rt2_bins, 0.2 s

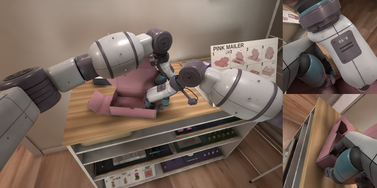R 678 -71 31, 20 -3 -98, 11 99 0, 8, tips 22 48 151, 30 77 154, 5 77 154. L 740 -87 79, 9 37 -93, 8 92 37, 0, tips 19 -42 154, 29 -53 151, 6 -64 154. Base. Head 0 41. Camera 224 -1 514, 76 0 -65, 0 -100 0

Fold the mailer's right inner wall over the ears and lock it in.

0 128 128 128 128 128 128 237 128 126 128 128 130 128 128 129 128 128 128 128 128 128 128 255 128 128 128 128 128 128 128 128 128 128 128 128 128 128
